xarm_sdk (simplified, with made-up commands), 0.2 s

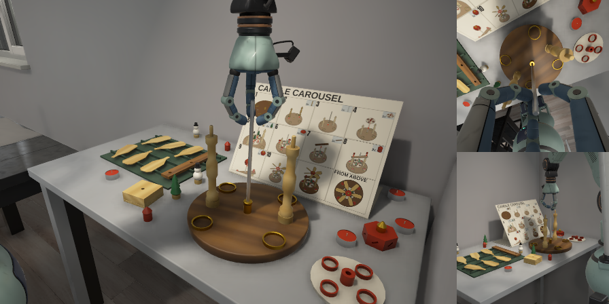R 439 -225 236, -1 -1 -100, -84 -55 2, 15, tips 0 -9 132, 16 9 141, -16 9 141. Base. Camera -28 -480 399, 76 50 -40, 55 -83 1
arm.set_servo_cartesian([438.8, -224.5, 236.2, 179.1, -0.3, -56.7])
arm.set_gripper_position(88)
arm.move_thumb(0.0, -9.1, 131.8)
arm.move_index(15.8, 9.4, 141.0)
arm.move_middle(-16.0, 9.2, 140.8)
base.move(0.0, 0.0, 0.0)

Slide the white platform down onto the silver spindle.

arm.set_servo_cartesian([438.8, -224.5, 237.2, 179.1, -0.3, -56.7])
arm.set_gripper_position(108)
arm.move_thumb(-1.0, -9.0, 131.7)
arm.move_index(19.1, 11.0, 144.3)
arm.move_middle(-19.2, 10.8, 144.2)
